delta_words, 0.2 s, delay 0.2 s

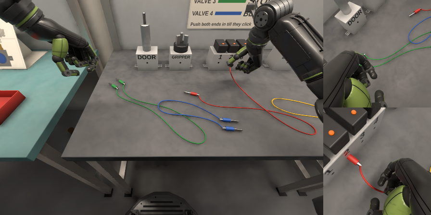R 297 319 492, -46 87 16, 88 43 19, 13, tips 17 27 106, 17 67 108, 6 43 74, -10 41 65, -22 40 59. L -214 222 310, 13 92 -37, -45 -28 -85, 12, tips 17 -27 106, 18 -66 108, 6 -43 74, -10 -40 66, -22 -39 60. Base. Head 0 49. Camera 392, 0 76 65, 100 0 0

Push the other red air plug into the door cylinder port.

R left 37 down 2 near 30 tipaway 3 ccw 15 tipright 5 close 1t499500500i500500500m500500500l501500501 L left 39 down 15 near 13 tipnear 5 cw 6 tipright 1 open 1t500500500i500500500m500500500r499500500l500500500 B500500500 E500500
